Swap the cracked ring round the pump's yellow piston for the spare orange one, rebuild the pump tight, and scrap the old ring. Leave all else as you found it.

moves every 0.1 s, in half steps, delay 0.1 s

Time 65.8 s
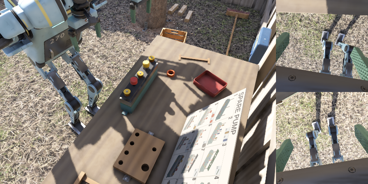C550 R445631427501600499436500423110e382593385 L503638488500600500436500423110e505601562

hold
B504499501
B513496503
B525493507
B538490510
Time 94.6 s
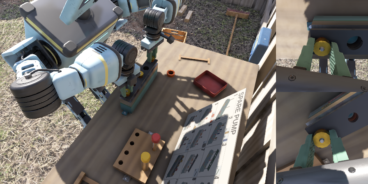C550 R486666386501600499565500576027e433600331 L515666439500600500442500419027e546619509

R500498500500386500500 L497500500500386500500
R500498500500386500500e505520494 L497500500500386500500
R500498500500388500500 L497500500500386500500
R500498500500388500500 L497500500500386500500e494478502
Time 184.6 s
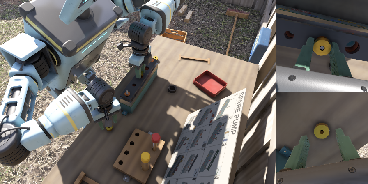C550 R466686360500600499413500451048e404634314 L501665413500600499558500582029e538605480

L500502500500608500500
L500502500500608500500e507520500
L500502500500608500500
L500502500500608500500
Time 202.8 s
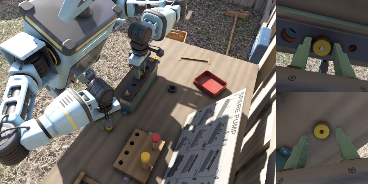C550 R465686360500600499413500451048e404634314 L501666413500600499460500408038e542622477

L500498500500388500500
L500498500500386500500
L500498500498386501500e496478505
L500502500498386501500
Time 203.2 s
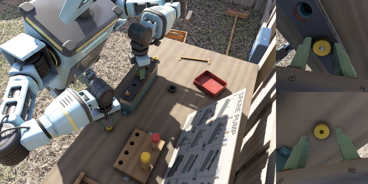C550 R466686360500600499413500451048e404634314 L501666413501600500541499409038e542618477

L500500500500386500500
L500500500500386500500
L500500500500386500500e495478504
L500500500500388500500
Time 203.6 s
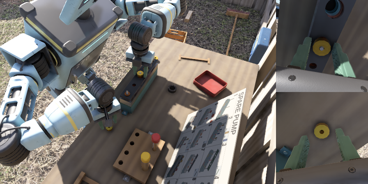C550 R466686360500600499413500451048e404634314 L501666413501600500595499470038e541614478

L500500500500388500500e492472503
L500500500498386501500
L500500500498386501500
L501500502500386500500
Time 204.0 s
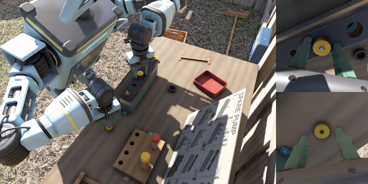C550 R466686360500600499413500451048e404634314 L501666413500600499586500551038e540608479

L500500500500386500500e490470503
L500500500500386500500
L500500500500386500500
L500500500500386500500
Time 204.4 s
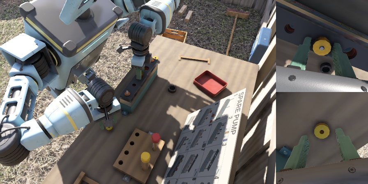C550 R466686360500600499413500451048e404634314 L501666413501600499520501598038e538603480

L500500500500412500500
L500500500500456500500
hold
hold
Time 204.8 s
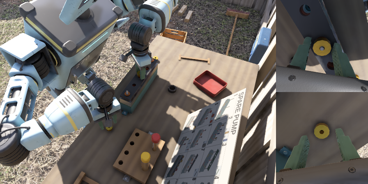C550 R466686360500600499413500451048e404634314 L501666413501600500460501592038e536599480

hold
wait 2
L500502500
hold
hold
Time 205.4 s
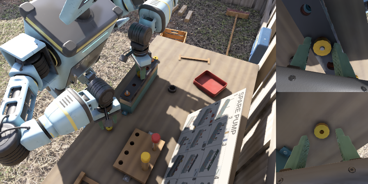C550 R466686360500600499413500451048e404634314 L501666413501600500460501592038e536599480

hold
L500500500500500500462
hold
hold
hold
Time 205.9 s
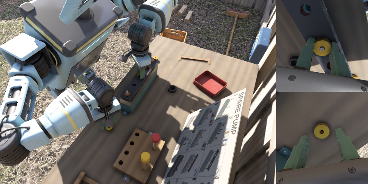C550 R466686360500600499413500451048e404634314 L501666413501600500460501592027e536599480

L500500500500524500500e501502502
L500500500500570500500
L500500500500602500500
L500500500500612500500e512526499
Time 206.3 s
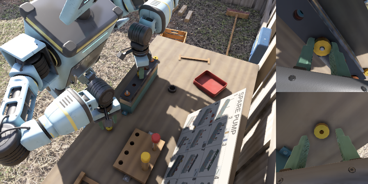C550 R466686360500600499413500451048e404634314 L501666413501600499492501600027e537601480

L500500500500614500500
L500500500500614500500
L501500502500614500500
L501500502500614500500e506520498
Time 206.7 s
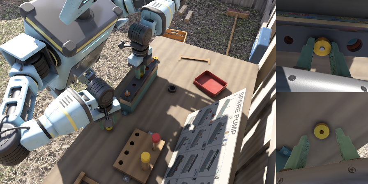C550 R466686360500600499413500451048e404634314 L501666413500600499568500573027e539607479

L501500502502614499500
L501498502502614499500
L501498502502612499500
L501498502502614499500e505520496
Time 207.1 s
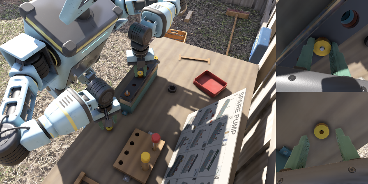C550 R466686360500600499413500451048e404634314 L501666413500600499600500498027e541612479

L501498502502614499500
L501498502502614499500
L501498502499614498500e502512499
L503498500499614498500
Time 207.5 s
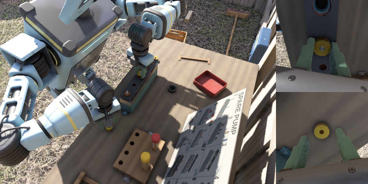C550 R466686360500600499413500451048e404634314 L500666413500600500565500424027e542617478

L503498500499614498500
L503498500499612498500
L503498500499612498500e502510496
L503498500499614498500
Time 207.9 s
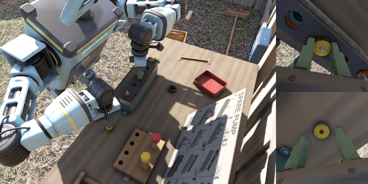C550 R465686360500600499413500451048e404635314 L500666413499600500488500401027e542621477

L503498500499614498500
L502498499499614498500
L502498499499614498500e500510497
L502498499499614498500
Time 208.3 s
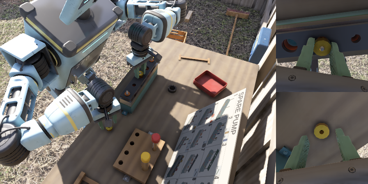C550 R466686360500600499413500451048e404634314 L500667413500600500418500443027e543624476

L502498499499614498500
L502498499499614498500
L502498499499588498500
L502498499499544498500
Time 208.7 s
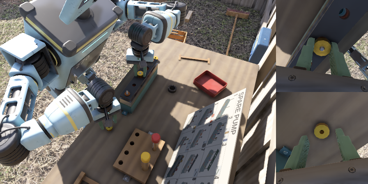C550 R466686360500600499413500451048e404634314 L501667413500600500402500521027e543627476

hold
hold
L500498497499500498511
hold
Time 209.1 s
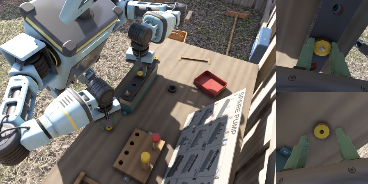C550 R466686360500600499413500451048e404634314 L501667413500600500405500531027e543628475

hold
hold
L500500500500492500500
L500500500500454500500e502488506
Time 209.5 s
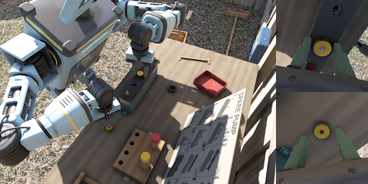C550 R466686360500600499413500451048e404634314 L501666413501600500405501531038e542628475

L500500500498412501500
L500500503498390501500
L500500503501386502500
L500500500501386502500e498484501
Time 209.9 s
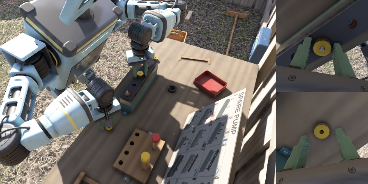C550 R466686360500600499413500451048e404634314 L501666413500600499405500468038e543626476

L500500497500386500500
L500500500500386500500
L498500501498386501500e499482506
L501500502498386501500
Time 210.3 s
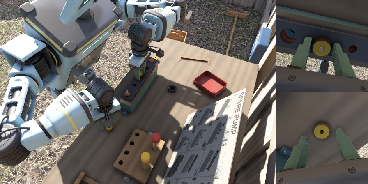C550 R466686360500600499413500451048e404634314 L501666413500600500460500408038e542623476

L500500500500386500500
L500500500500386500500e497480502
L500500500500388500500
L500500500498388501500
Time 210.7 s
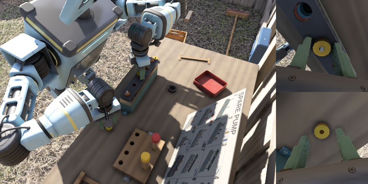C550 R466686360500600499413500451048e404634314 L501666413501600499542499409038e542619477

L500500500498386501500e498480507
L500500500500386500500
L500500500500386500500
L499500498500386500500
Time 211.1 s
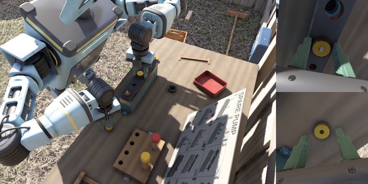C550 R466686360500600499413500451048e404634314 L501666413501600500595499470038e541614478

L500500500500386500500e494472505
L500500500498386501500
L500500503500388500500
L501500502500388500500
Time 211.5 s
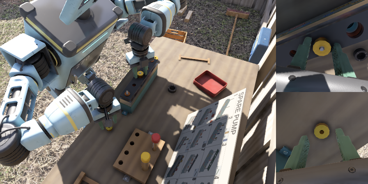C550 R466686360500600499413500451048e404634314 L501666413500600499586500551038e540610479

L500500500500386500500
L500500500500386500500e490470503
L500500500500386500500
L500500500500386500500
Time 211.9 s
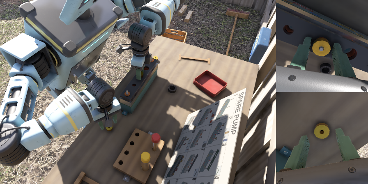C550 R466686360500600499413500451048e404634314 L501666413501600500520500598038e538605480

L500502500498394501500
L500500500500434500500
L500500500500476500500
L500498500500496500500
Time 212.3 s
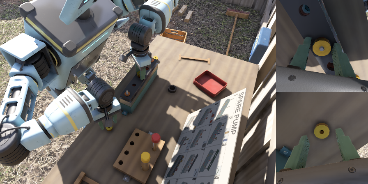C550 R466686360500600499413500451048e404634314 L501666413500600500461501592038e537600480

hold
L500500500500500500462
hold
hold
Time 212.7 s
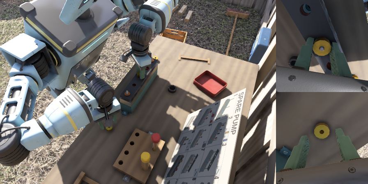C550 R466686360500600499413500451048e404634314 L501666413500600499460501592028e537600480

hold
L500500500500508500500
L500500500500546500500e503506500
L500500500500588500500
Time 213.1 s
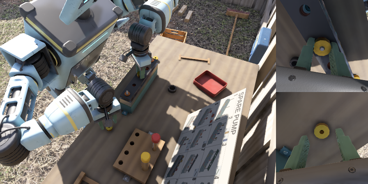C550 R466686360500600499413500451048e404634314 L501666413500600499465501594027e537600480

L498500501500610500500
L498500501500614500500
L498500501500614500500e508522497
L498500501500614500500
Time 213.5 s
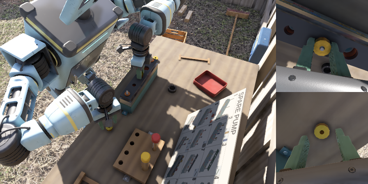C550 R466686360500600499413500451048e404634314 L501666413500600499542501591027e539605480

L498500501502614499500
L498500501502614499500
L500500503500614500500
L500500503500614500500e504520495
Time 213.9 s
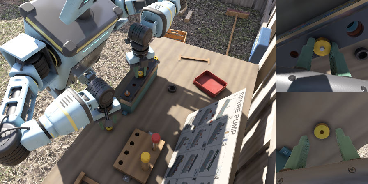C550 R466686360500600499413500451048e404634314 L501667413500600499596500529027e540611479

L500500503499614498500
L501500502499614498500
L501500502500614497500
L501500502500614497500e503516498
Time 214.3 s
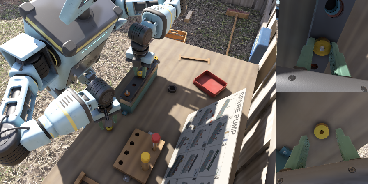C550 R466686360500600499413500451048e404634314 L500667413500600499586500448027e542615478

L501500502500614497500
L501500502499614498500
L501500502499614498500e502512499
L503500500499614498500
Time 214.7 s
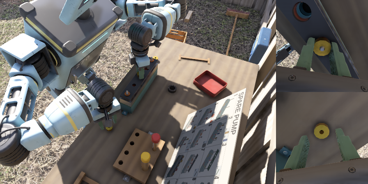C550 R466686360500600499413500451048e404634314 L500667413500600500519500402027e542620477

L503500500499614498500
L503500500499614498500
L502498499499614498500
L502498499499614498500e500510497
